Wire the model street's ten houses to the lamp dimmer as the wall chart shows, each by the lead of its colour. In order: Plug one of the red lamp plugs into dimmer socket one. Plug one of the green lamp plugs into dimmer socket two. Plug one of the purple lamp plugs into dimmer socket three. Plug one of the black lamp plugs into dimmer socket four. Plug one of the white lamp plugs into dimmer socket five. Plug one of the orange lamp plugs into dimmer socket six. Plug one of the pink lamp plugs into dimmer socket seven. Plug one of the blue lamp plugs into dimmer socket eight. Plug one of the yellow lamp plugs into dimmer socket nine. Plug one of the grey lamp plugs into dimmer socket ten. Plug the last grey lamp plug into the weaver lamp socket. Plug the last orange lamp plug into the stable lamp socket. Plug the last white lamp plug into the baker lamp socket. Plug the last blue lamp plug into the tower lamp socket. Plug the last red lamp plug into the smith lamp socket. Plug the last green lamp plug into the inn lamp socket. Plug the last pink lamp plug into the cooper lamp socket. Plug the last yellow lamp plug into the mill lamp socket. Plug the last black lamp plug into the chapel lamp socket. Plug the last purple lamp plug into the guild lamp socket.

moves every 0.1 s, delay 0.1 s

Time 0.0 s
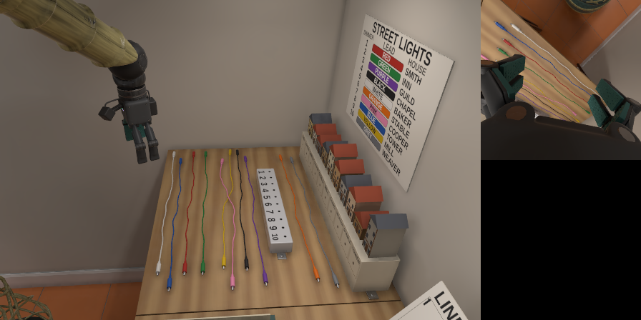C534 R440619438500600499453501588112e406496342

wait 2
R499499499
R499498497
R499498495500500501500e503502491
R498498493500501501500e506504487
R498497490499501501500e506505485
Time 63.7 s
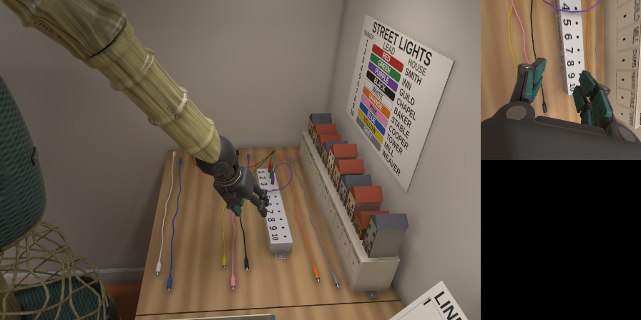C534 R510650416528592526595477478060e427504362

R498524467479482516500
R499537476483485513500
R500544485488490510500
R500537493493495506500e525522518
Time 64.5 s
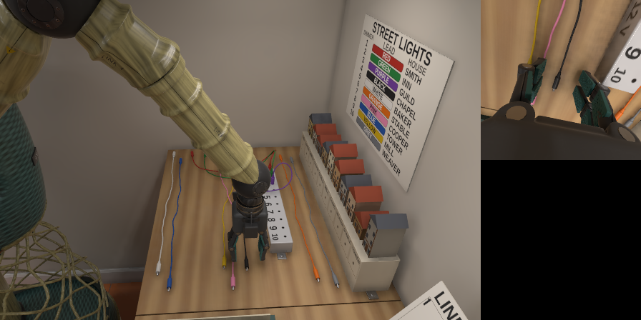C534 R508671401500600501600500508060e442517372

hold
R500500500500500500460
R499501500499501499460
R498504500499502499460
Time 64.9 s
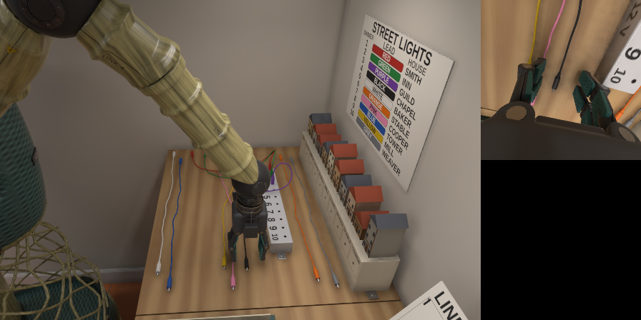C534 R508671401500600501600500508050e442516373

R498505500
R498505500500501500500
R499505500
R500506500
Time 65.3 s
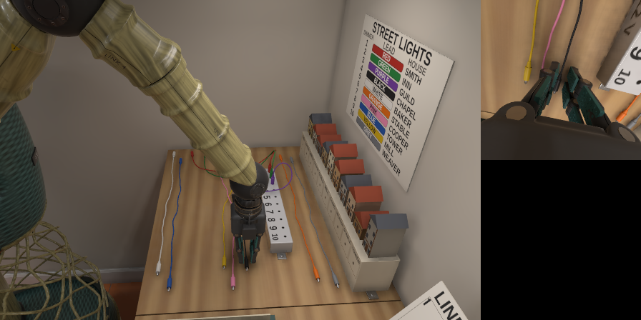C534 R508673401501600500600499506018e443517374

R500506500
R500506500
R500505500
R499505501
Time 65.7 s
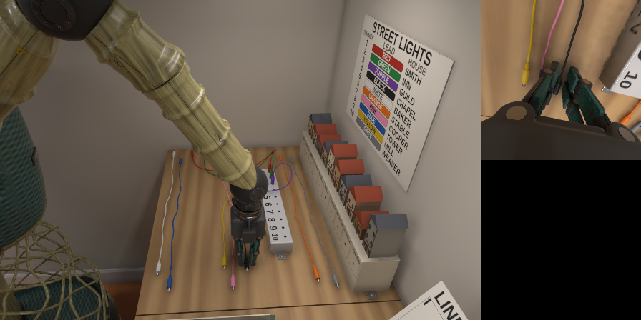C534 R508675401501600500600499506018e445518375

R500500500
hold
R500500500
hold
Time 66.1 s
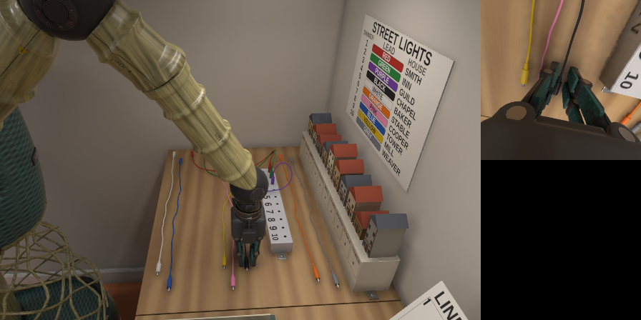C534 R508675401500600500600500506018e445518375

hold
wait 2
R499499501500500500482
hold
hold
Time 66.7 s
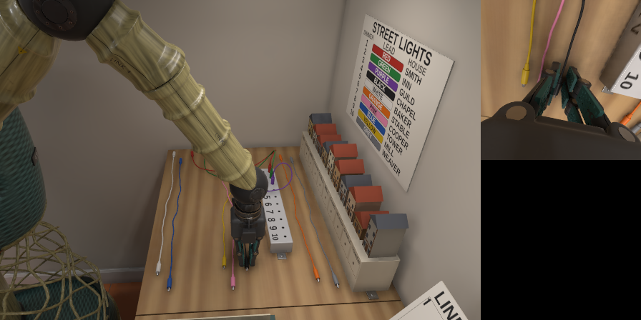C534 R508675401501600500600499506010e444518375

R500500500
hold
hold
R500492500
R499483501501501500500
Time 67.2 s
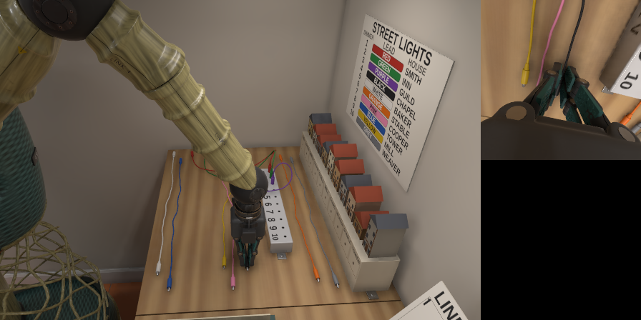C534 R508674401501600500600499506010e444518375

R494471507504503497500
R489462513507506494500
R481456524513512489500e460466481
R475457534519517484500e455465479
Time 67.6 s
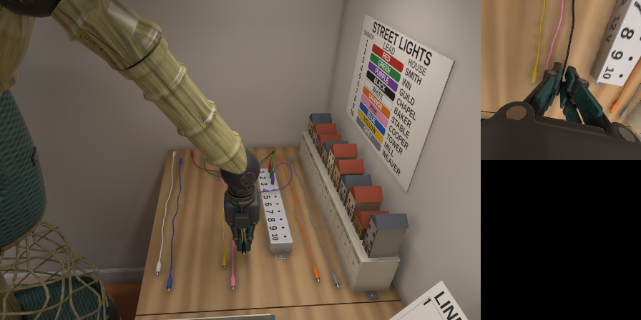C534 R503659407511599510599490494010e431506370

R477466541522520482500e462472489
R483476545523521482500
R490488549522520482500
R495496550522520481500e508502526
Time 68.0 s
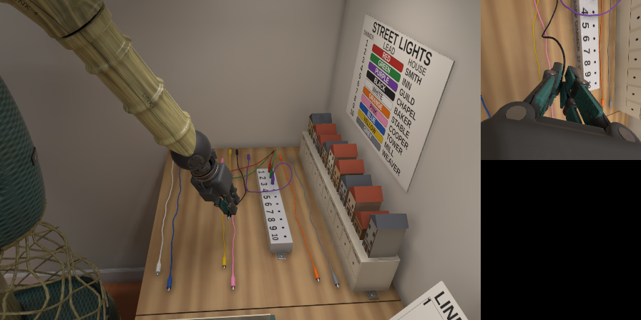C534 R496648426543584532587471459010e420497371

R499499550522520481500e519510534
R501499549522520481500e528518536
R511499542522520481500e536528534
R523499535522520481500e543537530
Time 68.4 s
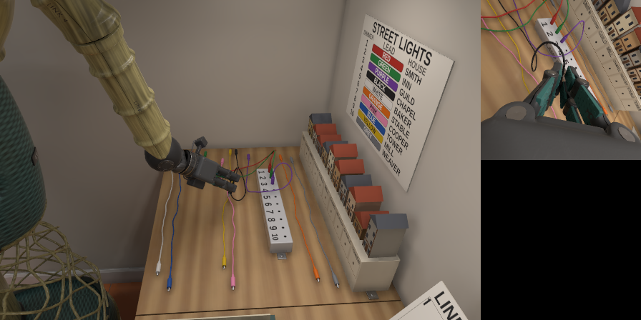C534 R498647446574556536560468427010e430503386

R535499530523520480500e547545527
R543499527523521480500e548552528
R546500525523521480500e545556529
R544502523522520480500
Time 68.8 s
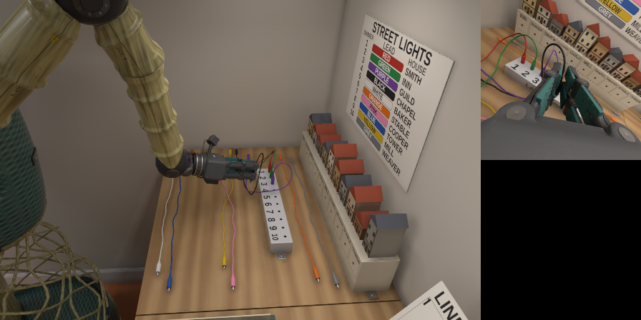C534 R515646458595521523527484405010e449523398

R534510519517516484500e541562512
R524517513512512489500e535558503
R513520505507506493500e523542504
R505518502
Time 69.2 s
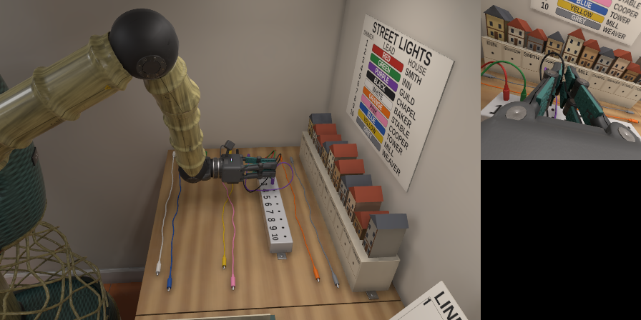C534 R526652464600501508508500400010e462545401

R500511502
hold
hold
hold
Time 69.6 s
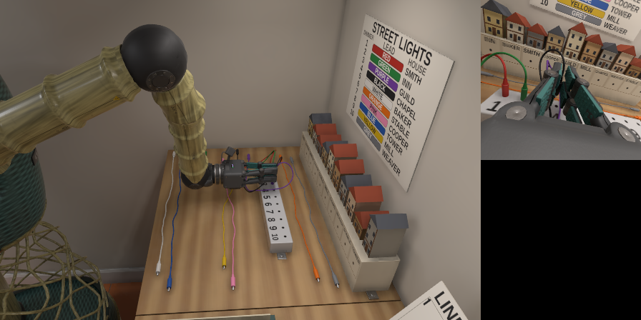C534 R526655464600500508508500400010e464548402

R492503498500501500500
R485507496
R488509497
R496509499
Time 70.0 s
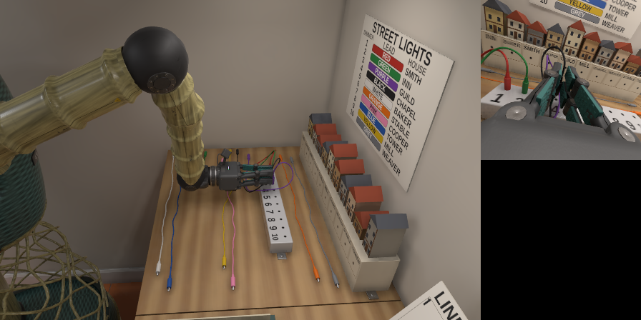C534 R522657463600500507507500400010e465550403

R500506500
hold
hold
hold
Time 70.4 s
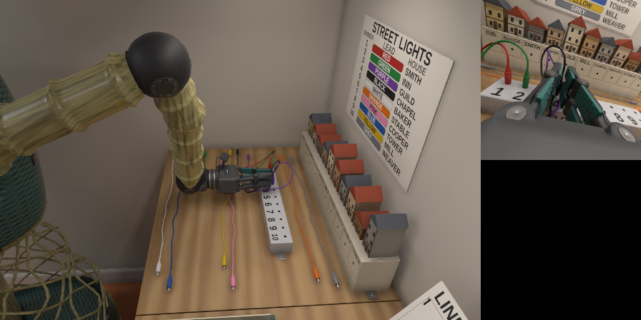C534 R522659463600500507507500400010e465551403

hold
R500502500
R500505500
R500506501
R500505501
